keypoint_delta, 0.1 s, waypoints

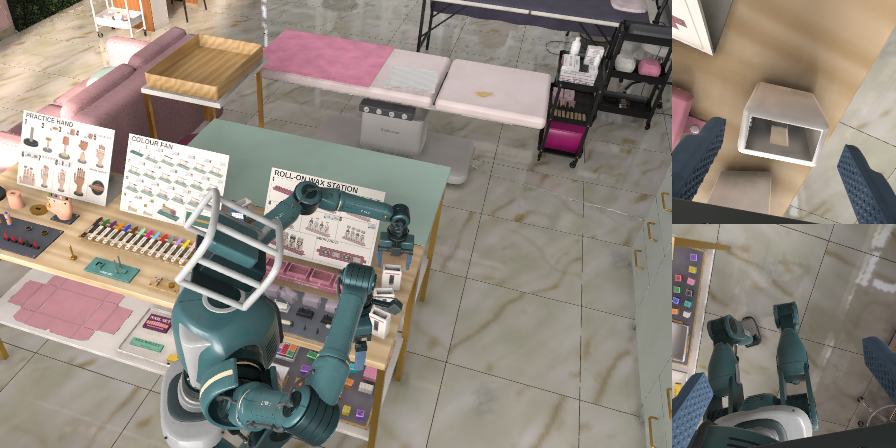R 78 1076 886, 0 100 0, 19 0 -98, 110. L 242 1367 1471, 0 100 1, 99 0 -12, 83. Base. Camera 1466, 2 63 77, 100 -4 0

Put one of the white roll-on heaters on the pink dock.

R500500500 L500520501499500499499500499 B500500500
